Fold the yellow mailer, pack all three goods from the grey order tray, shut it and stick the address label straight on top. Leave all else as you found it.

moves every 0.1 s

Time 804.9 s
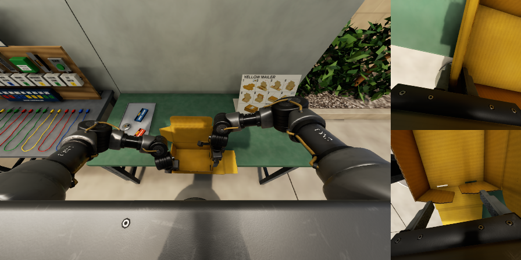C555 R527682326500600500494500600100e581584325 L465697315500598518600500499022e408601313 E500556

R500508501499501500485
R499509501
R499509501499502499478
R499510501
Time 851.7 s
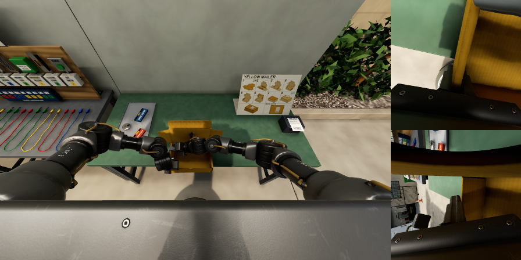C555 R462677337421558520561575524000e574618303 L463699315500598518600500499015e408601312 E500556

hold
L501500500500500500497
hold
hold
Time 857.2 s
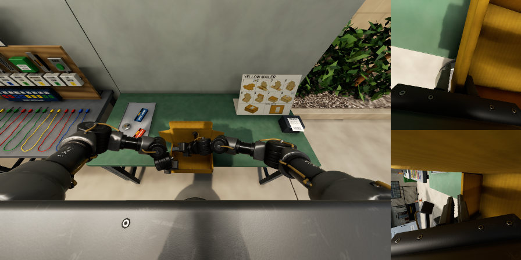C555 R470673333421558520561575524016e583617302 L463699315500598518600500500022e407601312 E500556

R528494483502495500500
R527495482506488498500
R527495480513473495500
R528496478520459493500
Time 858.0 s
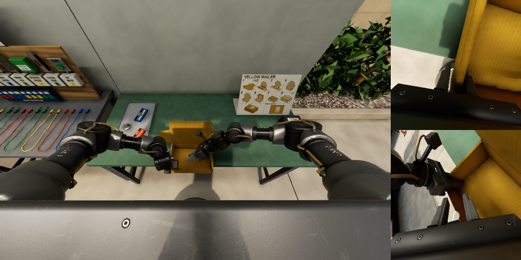C555 R491670318429568482521545587030e595597314 L463697315500598518600500500022e407600312 E500556

R532501477526446490500e478455532 L501451501e503473518
R533501478526446490500e474455529 L500450501e507464523
R534502480526446490500e471458525 L491455502e501459522
R534502482526447490500e468461521 L478462503e488458515
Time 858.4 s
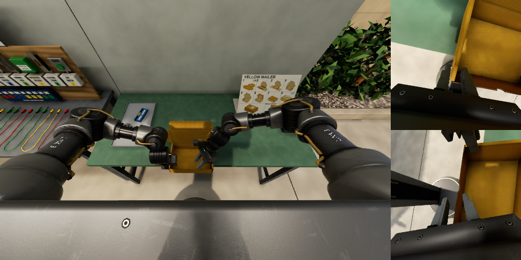C555 R504671310457584468460514591030e587581325 L463679316501598518600499499022e407588320 E500556

R535503487526447490500 L464472503e470465503
R534505493526446490500 L455480503
R532510505526447490500 L451486503
R528514515525449491500e469489506 L452487504
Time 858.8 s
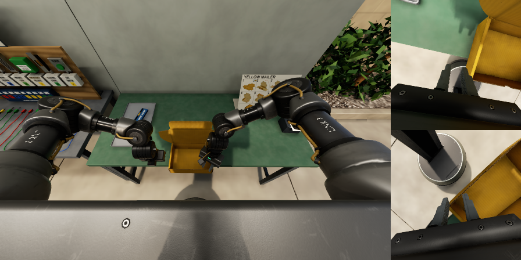C555 R517673307487597480411498545030e575570330 L447670317500598518600500500022e392577318 E500556

R524516523521458493500e482501501 L462489503
R520519524515469494500e496514497 L474492502
R514527517509483497500e504527492 L488496502
R507537507
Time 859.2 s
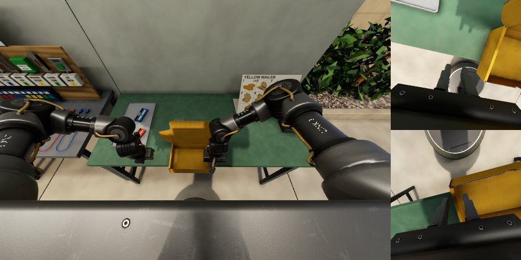C555 R524680315500600499400500502030e572574330 L436667318500598518600500500022e380573312 E500556

R502543501501499500500 L500500500
R499542500e498536487
R499534500e502532487
R500524499500500500470e503524489
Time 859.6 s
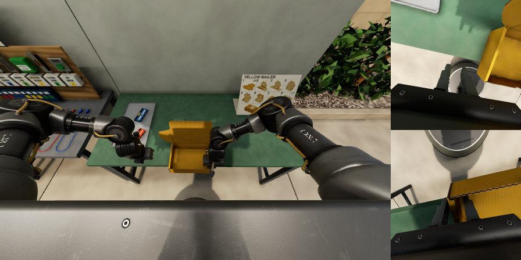C555 R525695315500600499400500501030e572587325 L436667318500598518600500500022e380573311 E500556

R501512500
hold
R500500500501501500500
R499500500
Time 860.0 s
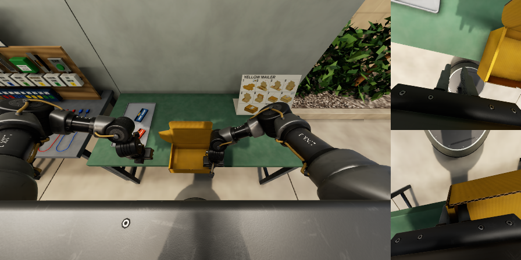C555 R525699315500600500400500501009e572590323 L436667318500598518600500500022e380573311 E500556

hold
R500500500500500500500
hold
hold
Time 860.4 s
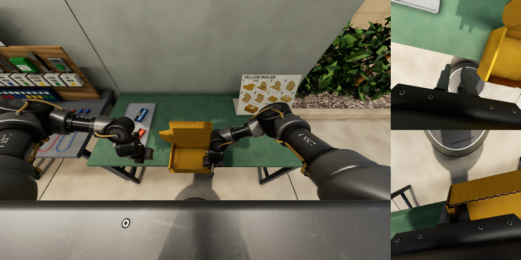C555 R525699315500600500400500501009e572590323 L436667318500598518600500500022e380573311 E500556

hold
hold
L500499499
hold
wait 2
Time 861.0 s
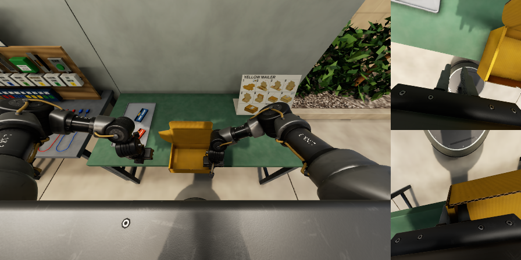C555 R525699315500600500400500501009e572590323 L436667318500598518600500500022e380573311 E500556

R500494500
R500489500
R499490501
R500495500
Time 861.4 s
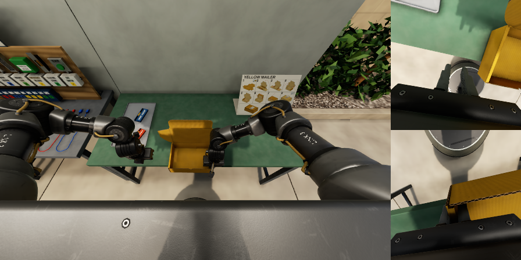C555 R525696315501600500400501501009e572588324 L436667318500598518600500500022e380573311 E500556

hold
hold
hold
B504500496
B517500486
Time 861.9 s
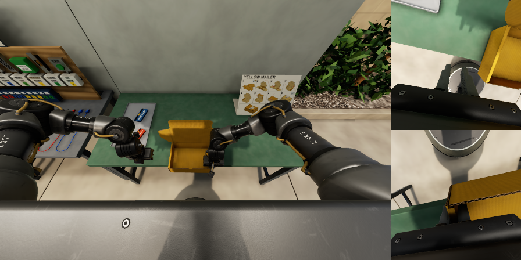C555 R525696315501600500400501501009e572588325 L436667318500598518600500500022e380573312 E500556

B533499472
R501502504500500501500 L502502505 B545498461
L503503507499501501500 B549498458
B544499463
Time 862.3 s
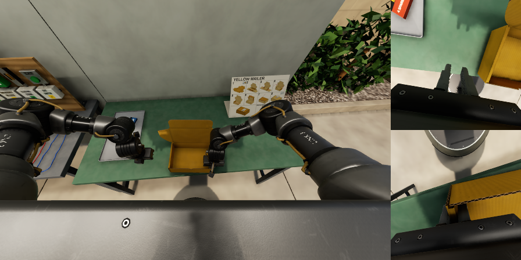C556 R525696315500600500400500501009e573588323 L436667317500598518600500499022e381573311 E500556

B532499473
L498497493 B515500486
R498496493
hold
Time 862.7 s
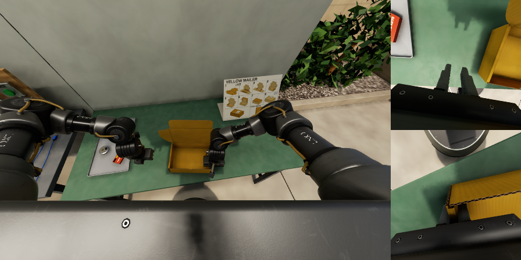C556 R525696313500600499400500501009e572588320 L436667315500599517600501499022e380573308 E500556

L499498494
hold
hold
hold
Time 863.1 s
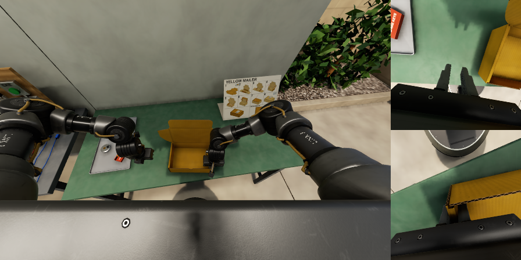C555 R525696315500600500400500501009e572588324 L436667318500598518600500499022e380573312 E500556

hold
hold
hold
R500500500
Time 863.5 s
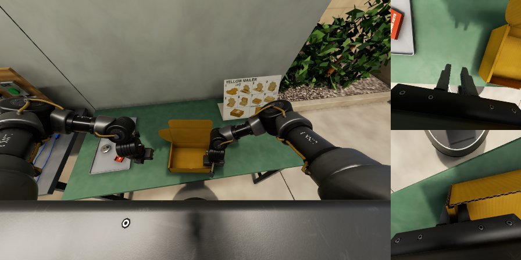C555 R525695316500600500400500501009e573588325 L436667318500598518600500499022e381573313 E500556

hold
R503500512 L500501503500494499540
R509499530500499501500 L500501504500483497540
R514499547 L500501506500474495540
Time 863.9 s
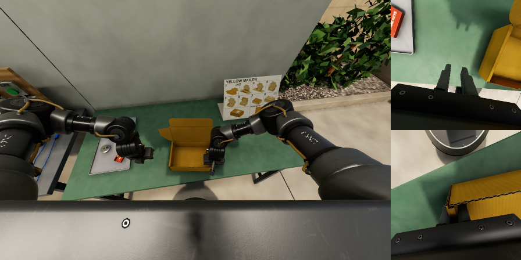C555 R526696319500600500400500501009e574587324 L436667318500598518600499507023e381573311 E500556

R516501555500498501500 L500502508500469494540
R513504549 L500503510500469494540
R509507534 L500503509500469495533
R505508518 L500502509500469495500
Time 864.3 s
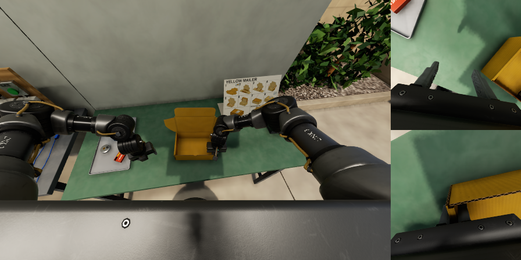C555 R531697337500600499400500499009e574585325 L436668321500598518588492546079e380574310 E500556

R502506506 L500502507500469495500e501501501
R500503501 L500501508500469494500
L500502508500469494500
L500502509500469494500
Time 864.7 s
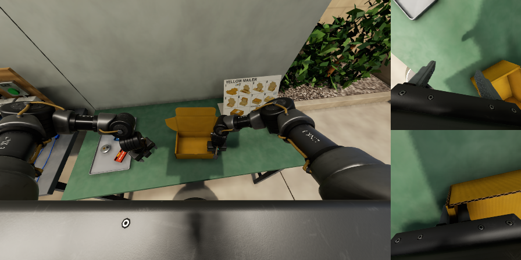C555 R531699339500600500400500499009e573586325 L436669325500598517562486577085e380575311 E500556

R500501500 L499503509500469495500
L499502509500469495500
L500502508500470495500
L501502508500469494500e501502500
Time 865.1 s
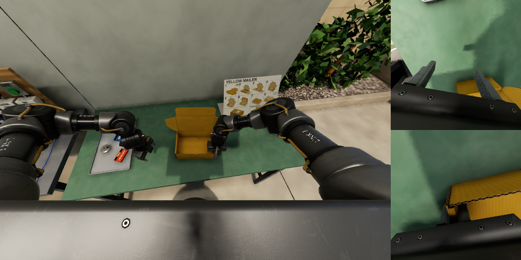C555 R532699339500600500400500499009e574586325 L436670328500599517525484595085e380577310 E500556

L500502508500469494500e501501500
L500502509500469495500
L500502509500469495500
L500502509500470495500
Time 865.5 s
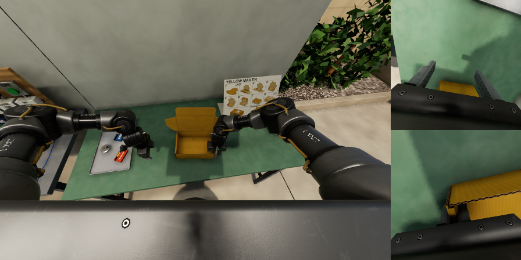C555 R532699339500600500400500499009e574586325 L436671331500599517488483598085e381578310 E500556

L500503508500469494500
L500502507501473495500
L500502506501479496500
L500500504500488498500
